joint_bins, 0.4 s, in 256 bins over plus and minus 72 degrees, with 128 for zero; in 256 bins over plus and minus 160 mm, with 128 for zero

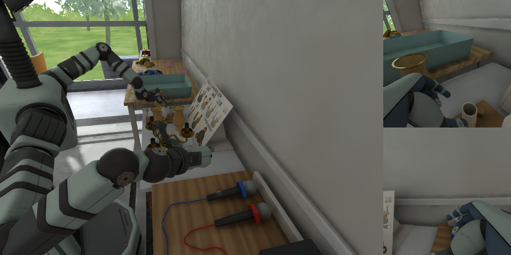R joints 135 106 73 111 57 -9 -29, 457 -419 287, 41 72 -57, 87 -49 1, 47, tips 12 -1 104, 12 79 105, 5 37 62, -9 34 55. L joints 116 26 28 98 39 37 58, 629 278 97, 62 -28 -74, -41 -91 0, 28, tips 12 -12 105, 12 -67 105, 5 -37 62, -8 -34 55. Torso joints 667. Base. Camera 229 -776 648, 42 72 -55, 87 -49 1

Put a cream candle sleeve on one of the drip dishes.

128 128 128 128 128 128 128 147 128 128 128 128 128 128 128 128 128 128 128 128 116 121 129 113 124 126 127 89 128 128 128 128 128 128 128 128 128 128 128 128 128 128 128 128
